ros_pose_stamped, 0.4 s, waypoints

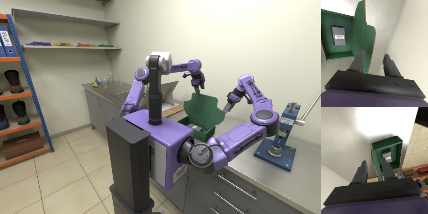R 564 -156 213, -2 35 -94, -99 9 6, 40. L 560 49 308, 53 -3 -85, 85 0 53, 53. Base. Camera -376 -427 579, 68 63 -37, 68 -73 2
right_pose: {position: {x: 0.5640, y: -0.1558, z: 0.2133}, orientation: {x: -0.659, y: 0.731, z: 0.139, w: 0.108}}
right_gripper: {position: 0.0399}
left_pose: {position: {x: 0.5598, y: 0.0487, z: 0.3084}, orientation: {x: 0.682, y: 0.677, z: 0.183, w: 0.205}}
left_gripper: {position: 0.0527}
base: {forward: 0.0000, left: 0.0000, turn_left: 0.000}

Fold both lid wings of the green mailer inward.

right_pose: {position: {x: 0.5678, y: -0.1512, z: 0.2134}, orientation: {x: -0.689, y: 0.704, z: 0.128, w: 0.115}}
right_gripper: {position: 0.0397}
left_pose: {position: {x: 0.5739, y: 0.0483, z: 0.2584}, orientation: {x: 0.675, y: 0.677, z: 0.205, w: 0.208}}
left_gripper: {position: 0.0257}
base: {forward: 0.0000, left: 0.0000, turn_left: 0.001}
